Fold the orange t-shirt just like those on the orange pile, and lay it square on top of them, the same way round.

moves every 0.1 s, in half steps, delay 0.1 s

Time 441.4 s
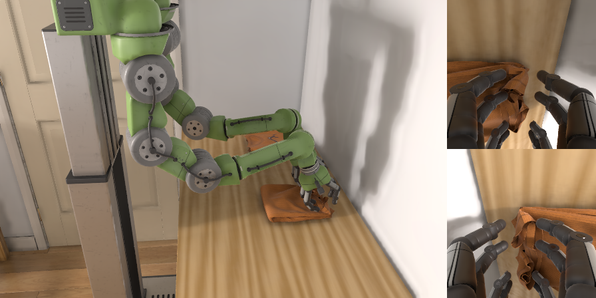C528 R583682500541590513410542493043t519471646i518529646m482529646r482471646e485633465 L581682529543590493590457507043t518529646i518470646m482471646r482529647e478634548

R520486501 L518488500500500502500i500501500
R520488501500500502500 L520486501
R522490501 L520490503500500502500
R520494503501500504500 L522492501500500502500
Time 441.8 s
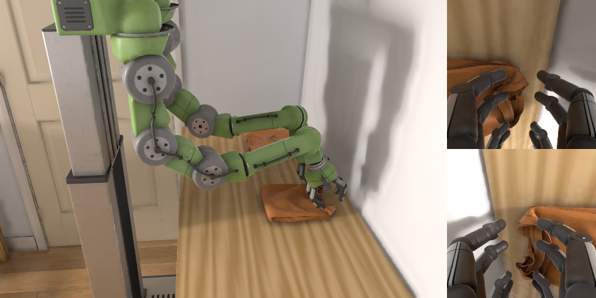C528 R588680500540590513409542493043t519471646i518529646m482529646r482471646e491630467 L586680530542590493591458507042t518529646i518471646m482471646r482529647e485631547

R520498503 L520496501500500502500
R520500501500500502500 L520500501501500504500
R520502501499500504500 L520502503
R520502503 L520502503500500502500
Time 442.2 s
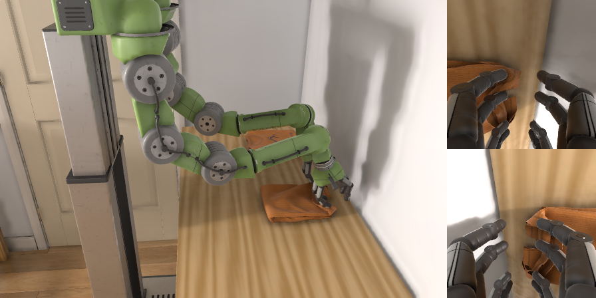C528 R593680500539591513409540493043t519471646i518529646m482529646r482471646e495628468 L590680530540591493592461507042t518529646i518471646m482471646r482529647e489629547

R518504502499500504500 L518504502499500504500
R516504502499500504500 L516504502499500504500
R516504500501500504500 L516504502499500504500
R515504499 L514506501501500504500
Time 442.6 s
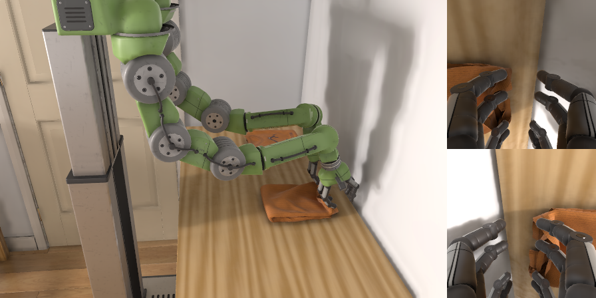C528 R597681501535593513407537492043t519471646i518529646m482529646r482471646e501625469 L595681531537592492593463507042t518529646i518471646m482471646r482529647e495626547

R512500501500500502500 L514500501
R510490500499500504500 L510492502499500504500
R506480499499500504500 L505480505499500504500
R502470499499500504500 L501470504499500504500
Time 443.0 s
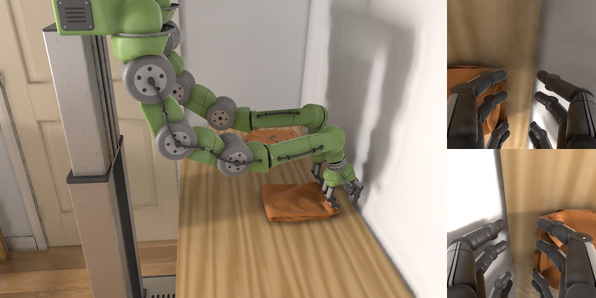C528 R601680501533594513406534492043t519471646i518529646m482529646r482471646e506622470 L598681531534594492594466507042t518529646i518471646m482471646r482529647e500623546

R498466500501500506500 L499466504499500504500
R496462499501500506500 L495464503501500506500
R490466498499500506500 L489464501501500506500
R484468498499500506500 L484466500501500506500
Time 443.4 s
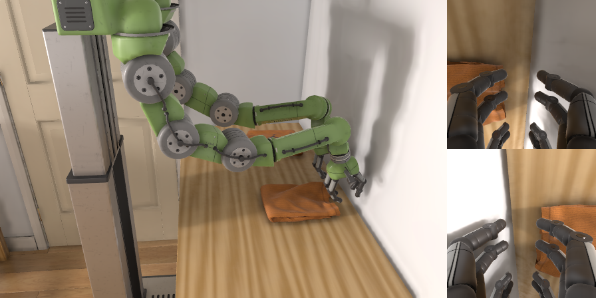C528 R600674501529595513405530492043t519471646i518529646m482529646r482471646e508619470 L598674532531595492595470507042t518529646i518471646m482471646r482529647e502620547

R478472499 L478472499499500506500
R477476501499500504500 L478476497499500504500
R478482499499500504500 L478482497
R488488499 L488488497500500502500
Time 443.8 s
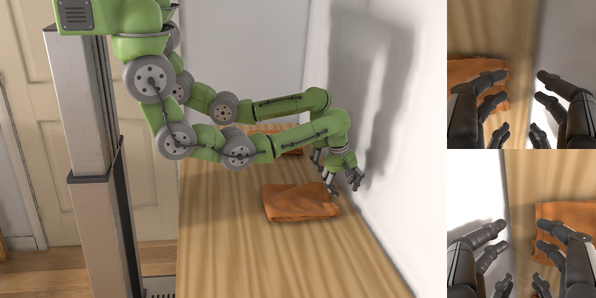C528 R596668500526596512404527492043t519471646i518529646m482529646r482471646e506618470 L594668532528596492596473508042t518529646i518471646m482471646r482529647e500620547

hold
hold
hold
hold
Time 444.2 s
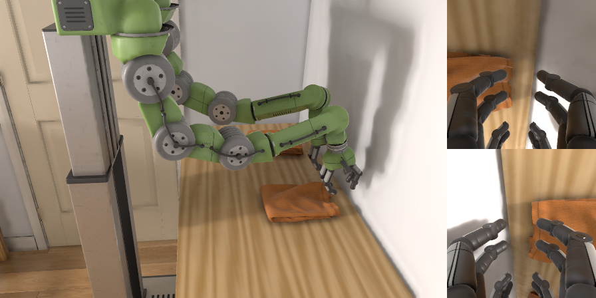C528 R595668500526596512404527492043t519471646i518529646m482529646r482471646e506618470 L593668531527596492596473508042t518529646i518471646m482471646r482529647e500619547

L496498501
R490498500t500504500i500495500m500495500r500504500 L490498500t500495500i500504500m500504500r500496500
R482498498 L480500497t500493499i500510498m500510498r500489498
R472500497t500501500i500499500m500499500r500501500 L472500495t500499500i500501500m500502500r500498500
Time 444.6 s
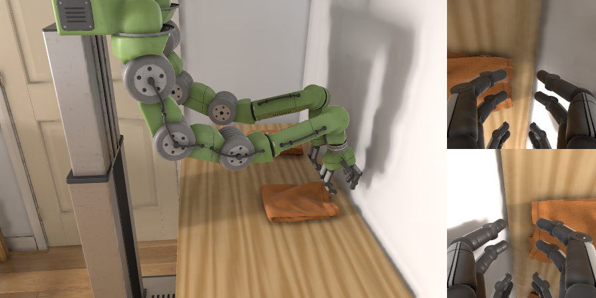C528 R594668500525596512404526492039t519473646i518527646m482527646r482472646e504619470 L592668531527596492596473508038t518527646i518473646m482473646r482527646e498620547

R466500498500500498500t500506499i500491498m500491498r500510498 L464502495500500498500t500496499i500505499m500505499r500495499
R457504498t500501500i500499500m500499500r500501500 L460502496t500501500i500498501m500498501r500502501
R453502497500500498500t500505499i500493499m500493499r500506499 L454502495502500499500
R451504496499500498500t500499501i500503501m500503501r500497501 L452502494t500501501
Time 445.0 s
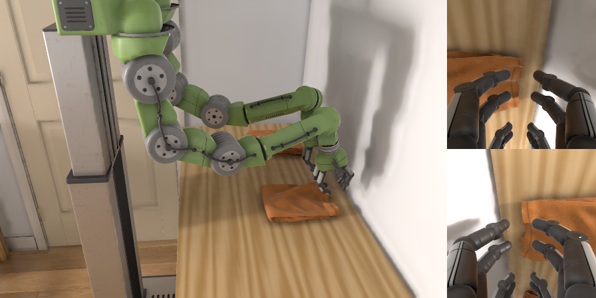C528 R587668500526596512404527492030t519477646i518522646m482522646r482478646e496623468 L585668531528596492596472508031t518524646i518477646m482477646r482523646e491624547

R450504496r500498501 L448504495500500498500
R445506497499500498500 L444506494500500498500
R441506496t500499500e446512487 L442508494e450528504
R439506495500500498500e444508484 L440506493500498498500e477520503
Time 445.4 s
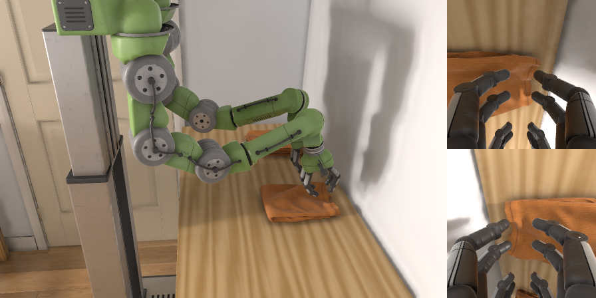C528 R578669499528595512405529492032t519476647i518524646m482524646r482476646e489627466 L575669530530595493595471508033t518524647i518476646m482476646r482524647e482628547

R439506495500500498500e469506490 L437508495e445520505
R437508495e446514485 L437508495501500496500e466510504
R435508494499500498500 L437508495
R437506495 L437506495500500498500
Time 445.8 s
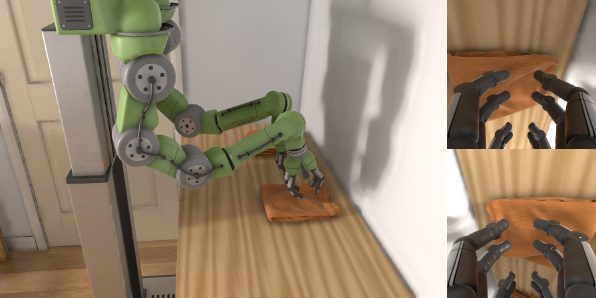C528 R563671498530595512405531492033t519475647i518524646m482524646r482476647e473630462 L561671528531595494595469508033t518524647i518476646m482476646r482524647e467633549

R439504495500500498500 L437506495500500498500
R442506494 L441506496
R444508494500500498500 L444506494500500498500
R448510495 L448508495
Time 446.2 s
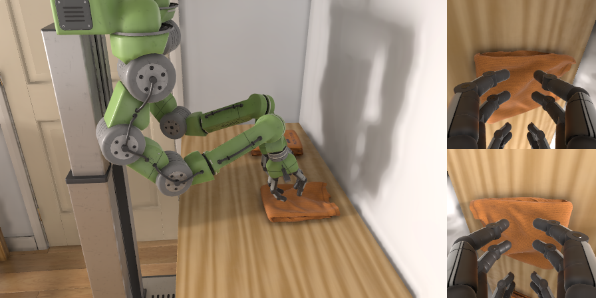C528 R551672497532594512406533492033t519475647i518524646m482524646r482476647e461632457 L548672527533594494594467508033t518524647i518476646m482476646r482524647e455635552

R451512496500500498500 L451512496500500498500
R459518498 L462518497
R472526497 L472526497
R482530498 L482530498
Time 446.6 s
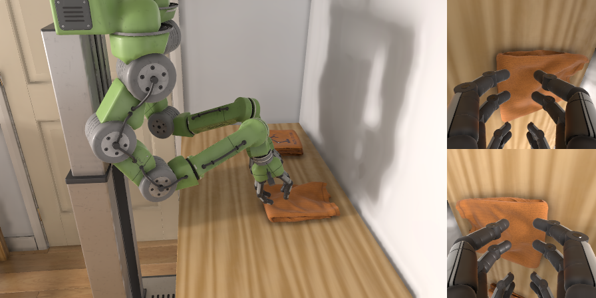C528 R542675496533594512406534493033t519475647i518524646m482524646r482476647e453633453 L539675527535594495594466508033t518524647i518476646m482476646r482524647e446636554

R490528500 L488528499
R494518501 L492520500
R496508499 L496508501
hold
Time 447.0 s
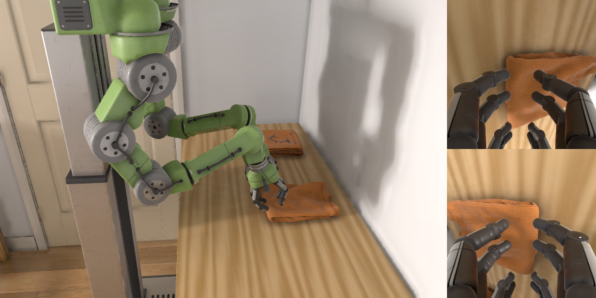C528 R540680496533594512406534492033t519475647i518524646m482524646r482476647e452634453 L537680526534594494594466508033t518524647i518476646m482476646r482524647e444637555

hold
hold
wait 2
R501500502 L500500498
hold
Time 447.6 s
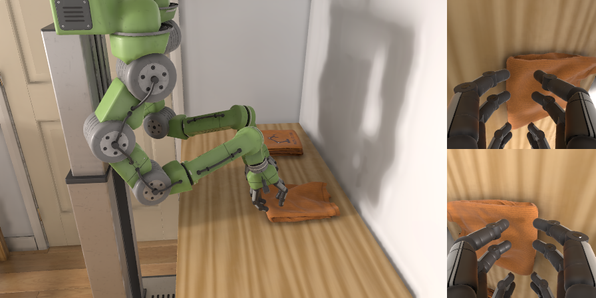C528 R540681496533594512406534493033t519475647i518524646m482524646r482476647e452634453 L537681526534594494594466508033t518524647i518476646m482476646r482524647e444637555

R500500500 L500500500
hold
hold
R498502500 L498504500
R498506500 L498508500
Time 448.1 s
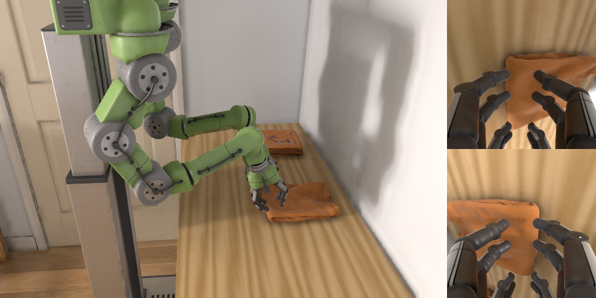C528 R540681496533594512406534492033t519475647i518524646m482524646r482476647e452634453 L537681526534594494594466508033t518524647i518476646m482476646r482524647e445637555

R498512500 L498512500
R496514499 L498512500
R496516501 L498514500
R496516501 L498516500
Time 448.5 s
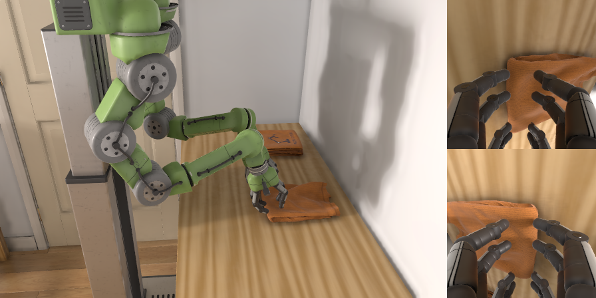C528 R540683496533594512406534493033t519475647i518524646m482524646r482476647e452634452 L537683526534594494594466508033t518524647i518476646m482476646r482524647e444637555

R496518499 L496518499
R498518500 L496518499
R498516500 L498516500
R498512500 L498514500
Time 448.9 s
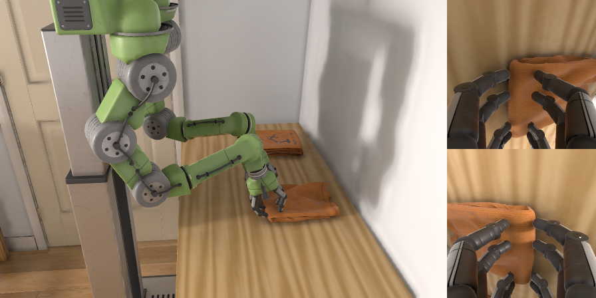C528 R539687496533594512406534493033t519475647i518524646m482524646r482476647e451635452 L537687526534594494594466508033t518524647i518476646m482476646r482524647e443638556

R498512500 L498512500
R496510499498498500500 L498508500
L498504500
hold
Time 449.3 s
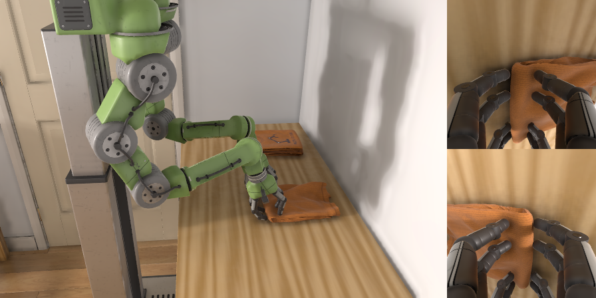C528 R539690496533594511406534492033t519475647i518524646m482524646r482476647e451636452 L537690526534594494594466508033t518524647i518476646m482476646r482524647e443638556

hold
hold
R500500502502502499500t500505500i500495500m500495500r500505500 L500498502499502498500t500495500i500504500m500505500r500495500
hold
Rt500505500r500505500 Lt500495500i500504500r500495500
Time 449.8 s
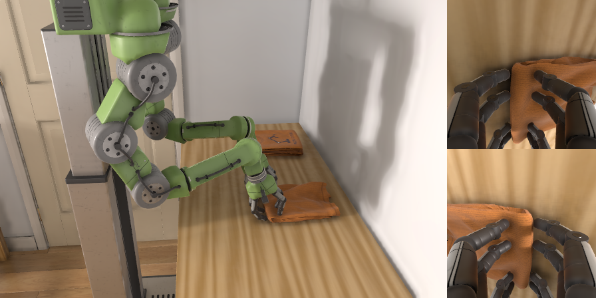C528 R539690496533594512406534492032t519476647i518524646m482524647r482476647e451636452 L537690526535594494594466508032t518524647i518476646m482476646r482523647e443638556

R500500500t500505500i500495500m500495500r500505500 L500500500t500494500i500504500m500505500r500495500
R500502500t500505500i500495500m500495500r500505500 Li500504500m500505500r500495500
Rt500505500i500495500m500495500r500505500 L498502500t500494500i500504500m500505500r500495500
Rt500506500i500495500m500495500r500506500 Lt500494500i500504500m500505500r500495500
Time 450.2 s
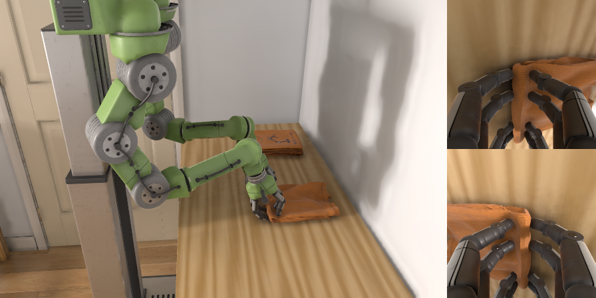C528 R539690496534593512406535493020t519482647i518518647m482518647r482482647e451636452 L537690526535593493594465507020t518517647i518481646m482482647r482517647e443638556

R498502500t500506500i500495500m500495500r500506500 L498502500t500494500i500504500m500505500r500495500
Rt500506500i500495500m500495500r500506500 Lt500494499i500505500m500505500r500495500
R498502500t500507499i500495500m500495500r500507499 Lt500493499i500505500m500506500r500494500
Rt500508499i500494500m500494500r500507499 L498502501t500493499i500506500m500506500r500493500
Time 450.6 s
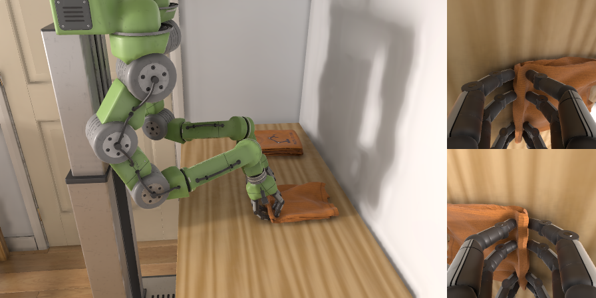C528 R539690496534593512406535493011t519487648i518513647m482514647r482486648e451636452 L537690526535593493593465507013t518512648i518484647m482486647r482513647e443638556

R498502500t500506499i500494500m500494500r500508499 Lt500496499i500506499m500507499r500493499
Rt500502499i500493499m500493499r500508499 Lt500499499i500506500m500508499r500492499
Ri500497498m500491498r500504498 L498504500i500507500m500508499r500494499
Rt500511496i500488495m500488495r500513494 Li500507499m500504498r500496498
